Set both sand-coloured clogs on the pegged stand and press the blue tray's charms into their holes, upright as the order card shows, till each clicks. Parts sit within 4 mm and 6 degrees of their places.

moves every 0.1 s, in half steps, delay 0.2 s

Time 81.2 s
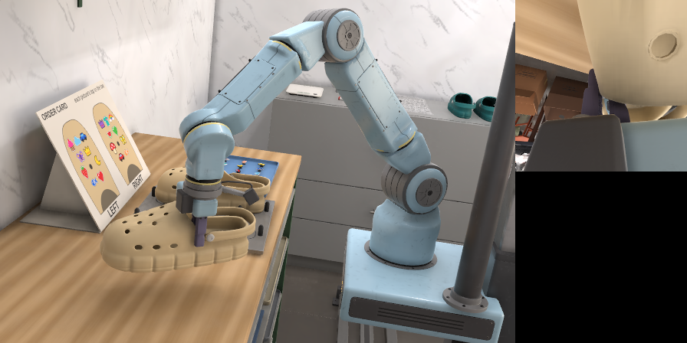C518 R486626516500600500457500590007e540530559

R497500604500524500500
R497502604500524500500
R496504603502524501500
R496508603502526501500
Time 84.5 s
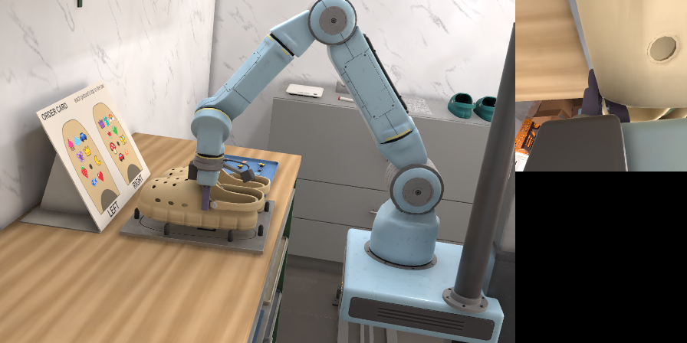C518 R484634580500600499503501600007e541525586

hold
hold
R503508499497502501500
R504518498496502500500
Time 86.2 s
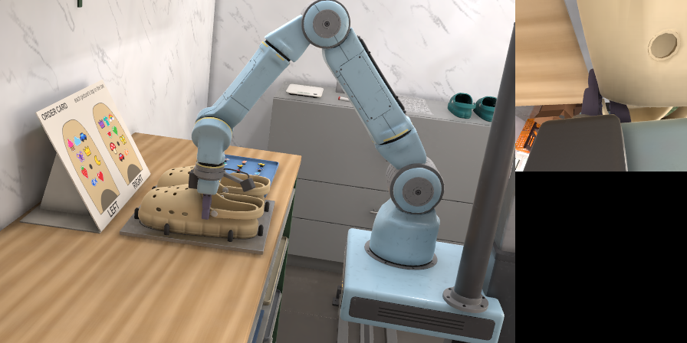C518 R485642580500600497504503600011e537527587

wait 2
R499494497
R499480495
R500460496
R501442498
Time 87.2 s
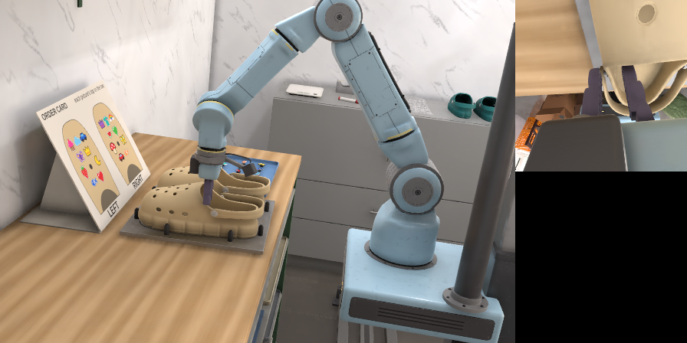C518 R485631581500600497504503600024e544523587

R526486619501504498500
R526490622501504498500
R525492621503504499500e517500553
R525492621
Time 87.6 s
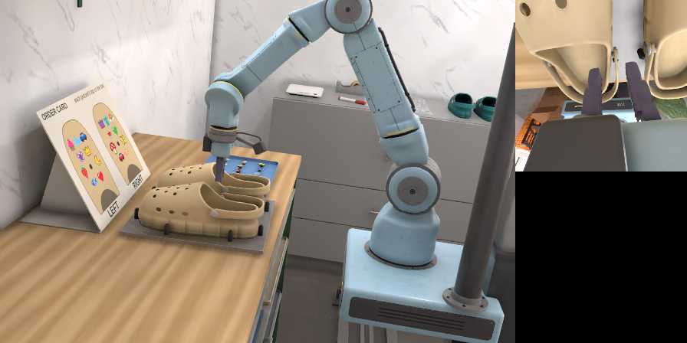C518 R490626601500600497505503600026e551520596

R525496621502504501500
R525496621
R526496619503504499500
R525496616
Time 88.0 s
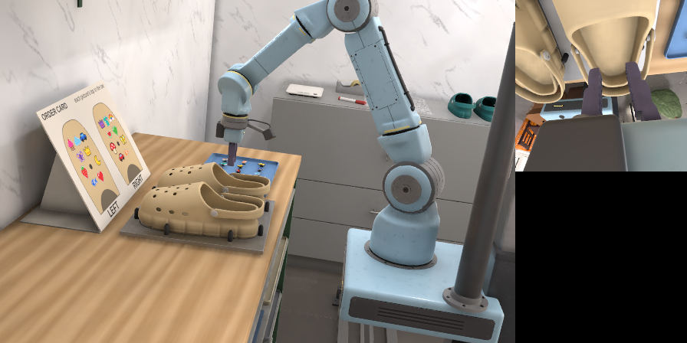C518 R496624630500600498509502600026e555520607

R521498600
R518498581500502500500
R511498551
hold
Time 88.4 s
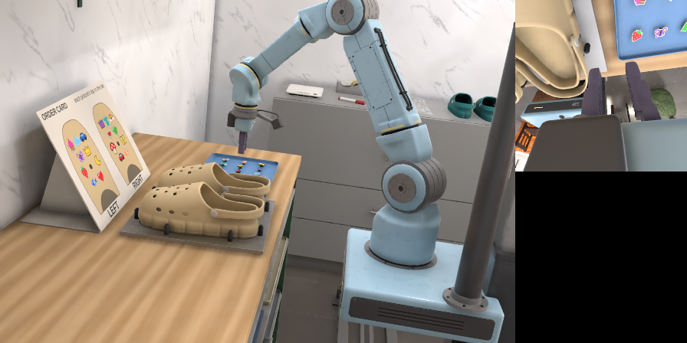C518 R501623655500600499510501599026e556523618

hold
hold
R500500500
B500495500
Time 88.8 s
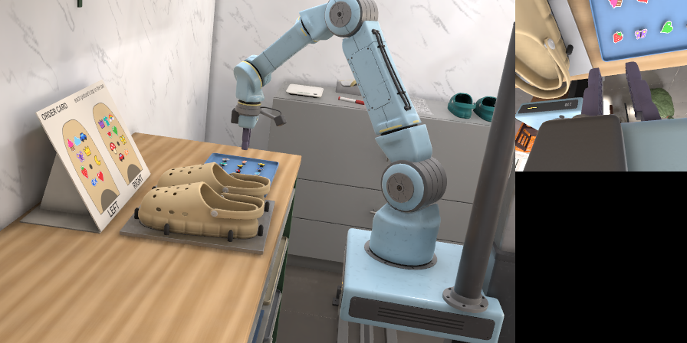C518 R503623661500600499511501599026e556524621

B501483500
B501470500
B500464500
B500469500
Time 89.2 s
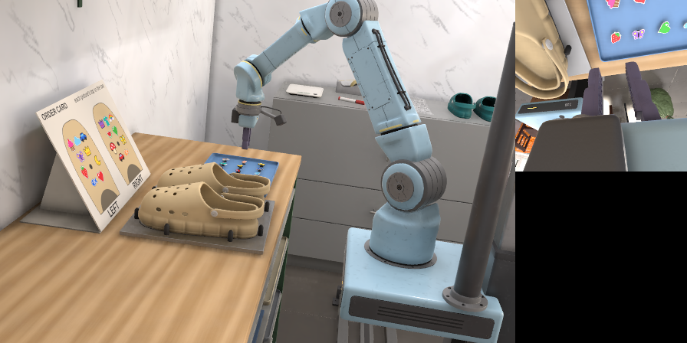C518 R503623663500600500511500599026e556524624

B500483500
hold
hold
hold
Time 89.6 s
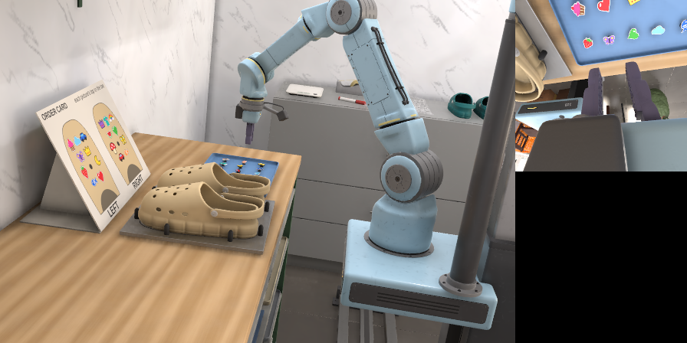C518 R505623676500600499511501599026e558524636

hold
hold
hold
R507512523500498500503
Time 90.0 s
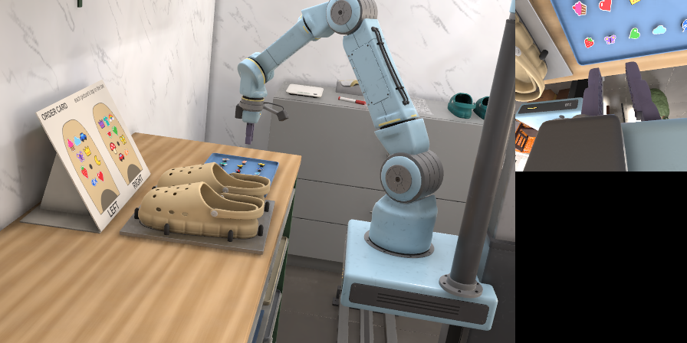C518 R505623676500600499511501599026e558524636

R515524549500494500500
R522538579500486500500
R527546594500478500500
R531554606500474500500
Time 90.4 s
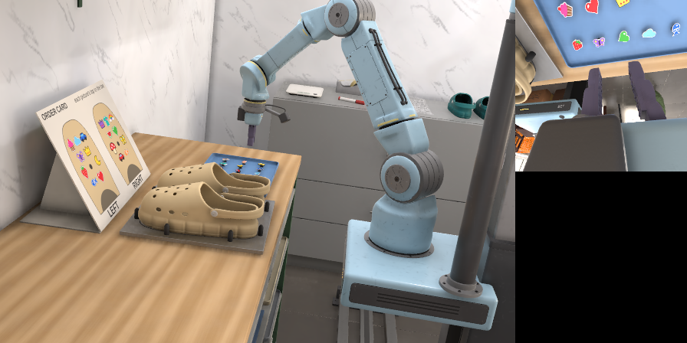C518 R507626683500600499508501600029e558526639

R532554609500472500500
R532556609503472499500
R530554600503476499500
R525548578500484500500
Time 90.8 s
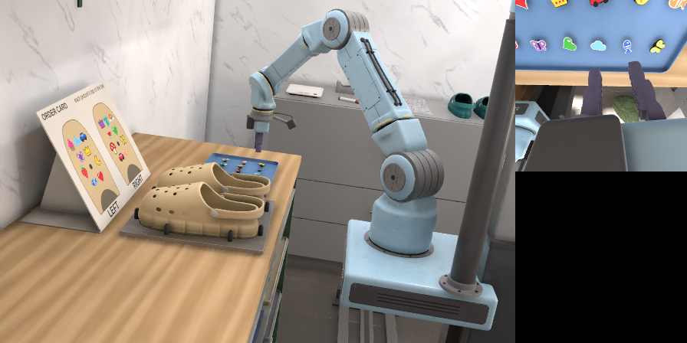C518 R514638706500600499488501599029e558536655

R516538554500490500500
R507520527
hold
hold
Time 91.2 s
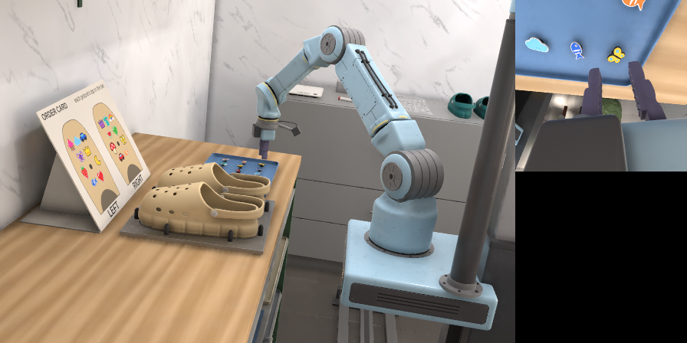C518 R518647721500600499477501597029e559548668

R500500500
R500502500
R500514500
R498528499
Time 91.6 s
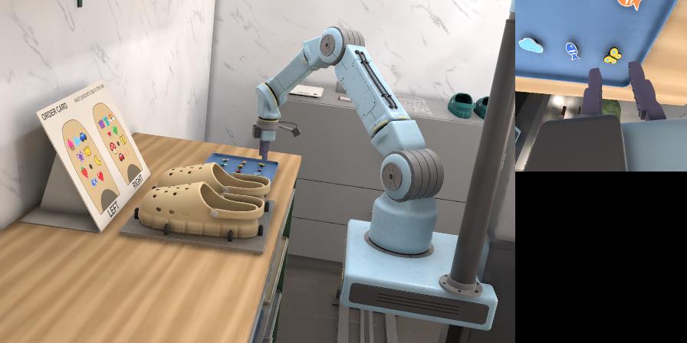C518 R518647721500600500477500597029e559549669

R498530499
R499522502
R499512502
R499504502500500500471
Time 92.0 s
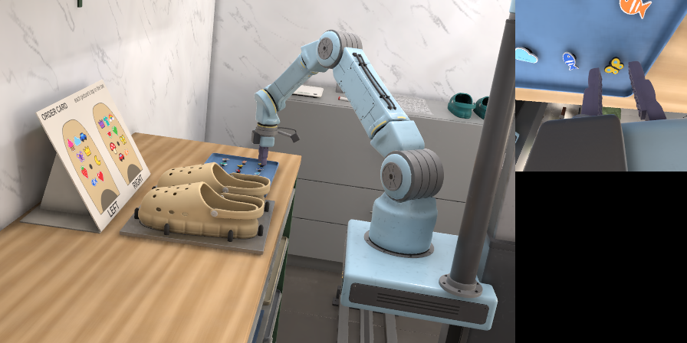C518 R518653721500600500477500597029e558551670

hold
hold
hold
hold
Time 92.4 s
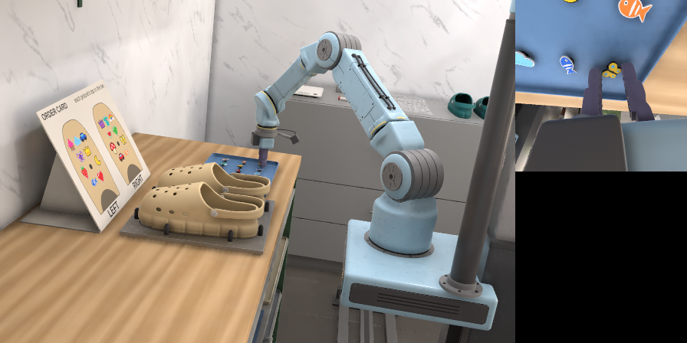C518 R518653722500600500477500597022e558552671

hold
R500498500
R500484500
R498470496
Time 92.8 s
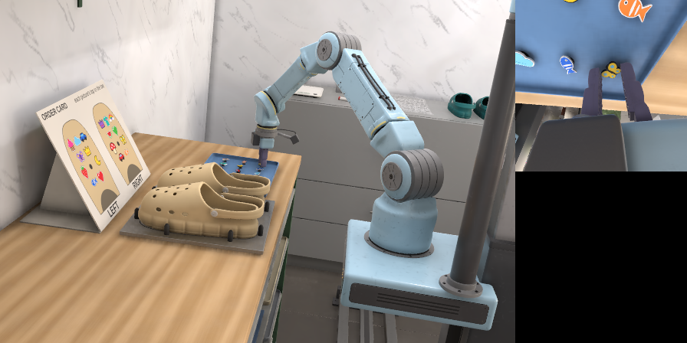C518 R518653721500600500477500597021e558552671

R480462471498506499500
R459462440496514495500
R445464417494528487500
R439466404490542482500
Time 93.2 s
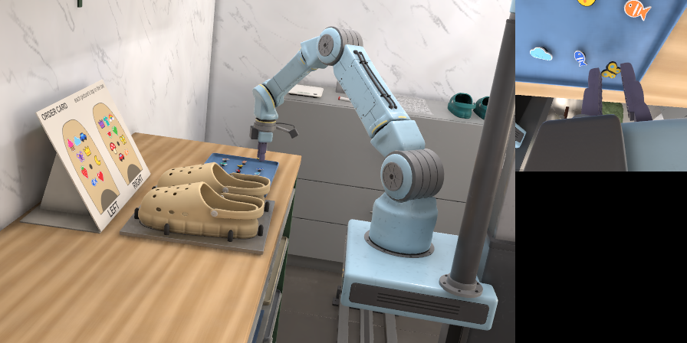C518 R515647717501600499480501598021e558549668

R434468397489548479500
R435468395487550478500
R433468396487552478500
R434470397487550478500
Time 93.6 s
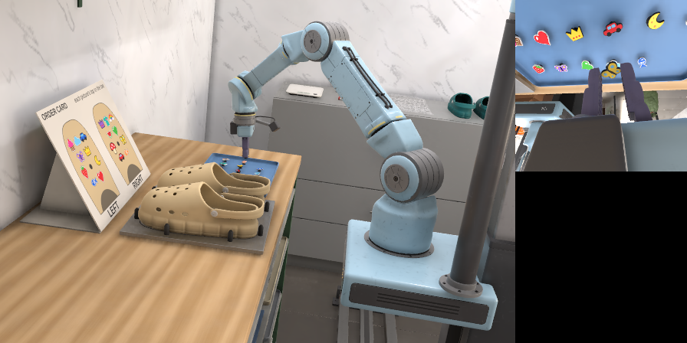C518 R502640697512599490511509599021e547545656

R433470396486550477500
R431470394486552477500
R433472396486552480500
R434472394486550480500
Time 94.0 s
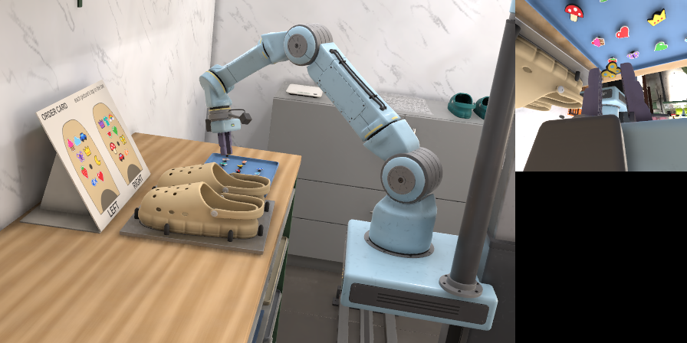C518 R487633674522594474549512586021e536546645

R441476405488542481500
R446480416491536485500
R457486432494524491500
R467490447496514495500
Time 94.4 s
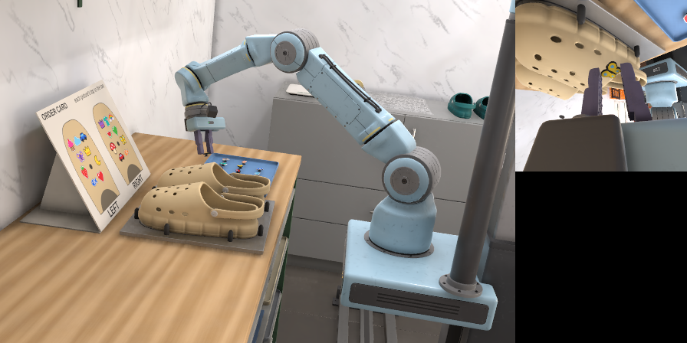C518 R474627653524588459577509563021e527550636

R478498463
R487502478
R495500490
hold
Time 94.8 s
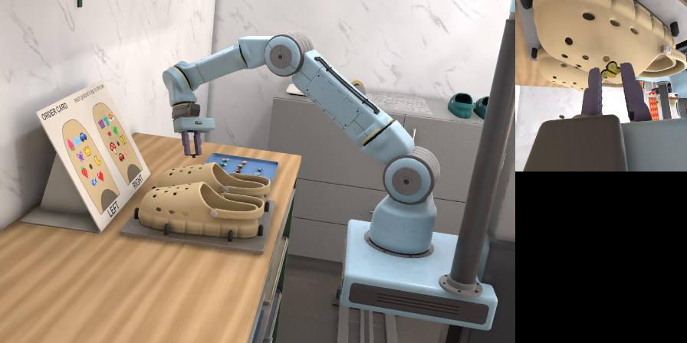C518 R467625643523586454583508555021e524551632

hold
hold
R504514493498500499500
R509524485497500498500
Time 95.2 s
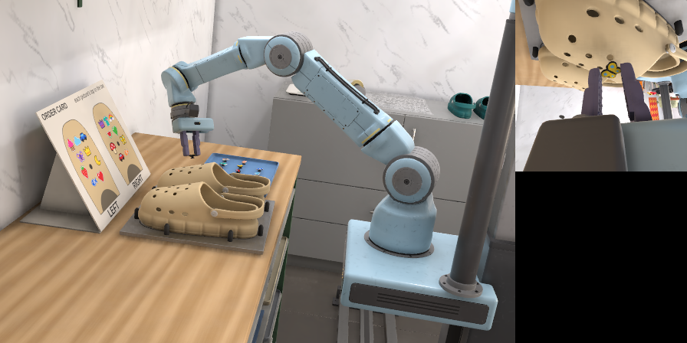C518 R467625642522586454583508555021e523551631

R508526484
R507522488
R505520491
R505516491
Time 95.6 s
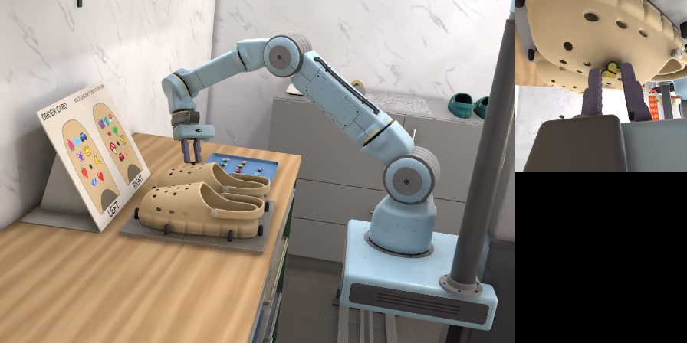C518 R468630639523585453583508555021e523551630

R505516491
R504516493
R501506498
R498496503
